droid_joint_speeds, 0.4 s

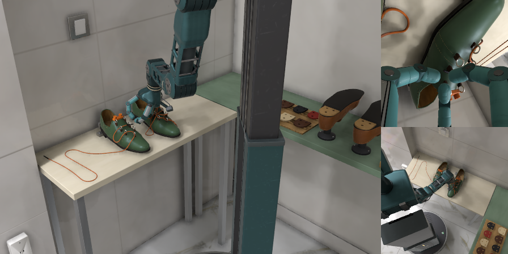R joints 71 15 74 1 -74 -111, 304 -357 81, 57 23 -79, 51 65 56, 15, tips 0 -16 137, 14 8 137, -14 8 137. Torso joints 828. Base. Camera 148 1215 934, -4 -87 -49, -100 5 -1

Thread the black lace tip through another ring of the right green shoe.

[-0.19, 0.62, -1.12, -0.34, -0.32, 0.58, 0.90, 0.000, 0.000, 0.000, 0.000, 0.000, 0.000, 0.000, 0.000, 0.000, 0.000, 0.000, 0.000, 0.000]
